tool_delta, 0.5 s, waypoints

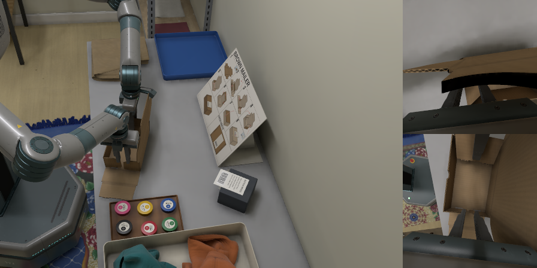R -184 1246 972, 3 99 12, 100 -2 -9, 26. L -171 1262 1170, 0 100 0, -8 0 -100, 40. Base. Camera 2092, 7 74 67, 100 -9 0

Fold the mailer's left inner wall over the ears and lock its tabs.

R496497513502499500502 L501491520500500501483 B500500500
